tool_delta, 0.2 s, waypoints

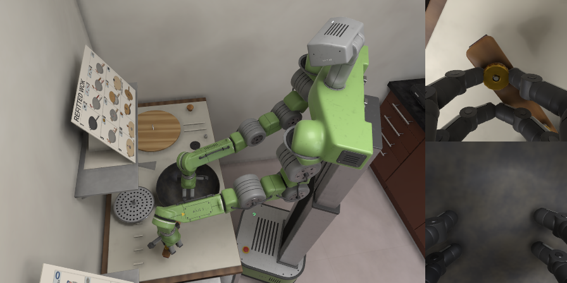R -83 1297 731, -1 100 0, -1 0 -100, 70, tips 18 -43 147, 18 43 146, -18 43 146, -18 -43 146. L -141 1227 445, 0 100 0, -64 0 76, 18, tips 19 17 146, 18 -17 147, -18 -6 143, -18 6 143. Base. Camera 1327, 2 78 63, 100 -2 0

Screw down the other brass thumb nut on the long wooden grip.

R505498514500501500485t500500499i500494501m500500500r500507501 L501499501500500512484t500476488i500536480m500523486r500477486 B500500500
